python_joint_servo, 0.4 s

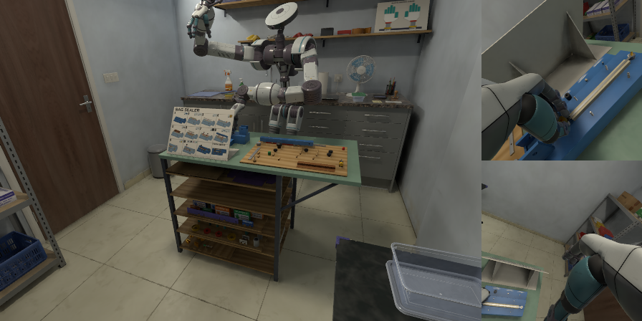R joints 114 47 -57 104 -104 106 -131, 650 -221 1495, 0 0 -100, 100 0 0, 119, tips 21 -14 152, 30 130 154, 6 130 155. L joints 74 31 -85 113 26 -86 83, 624 -15 914, 0 2 -100, -100 -2 0, 9, tips 23 -44 153, 34 -72 154, 9 -74 155. Torso joints 543. Base. Camera 1834 1043 1395, -70 -58 -41, -63 78 -4
right.servo_j([1.982, 0.826, -0.992, 1.815, -1.819, 1.858, -2.279])
right.gripper.move(0.119)
right.move_thumb(0.021, -0.014, 0.152)
right.move_index(0.030, 0.130, 0.154)
right.move_middle(0.006, 0.130, 0.155)
left.servo_j([1.287, 0.546, -1.481, 1.966, 0.462, -1.496, 1.443])
left.gripper.move(0.009)
left.move_thumb(0.023, -0.044, 0.153)
left.move_index(0.034, -0.072, 0.154)
left.move_middle(0.009, -0.074, 0.155)
torso.move(0.543)
base.move(0.000, 0.000, 0.000)

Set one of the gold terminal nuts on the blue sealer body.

right.servo_j([1.979, 0.828, -0.992, 1.814, -1.820, 1.857, -2.281])
left.servo_j([1.393, 0.672, -1.573, 1.933, 0.733, -0.960, 0.802])
left.gripper.move(0.000)
left.move_thumb(0.023, -0.056, 0.149)
left.move_index(0.033, -0.066, 0.153)
left.move_middle(0.009, -0.067, 0.152)
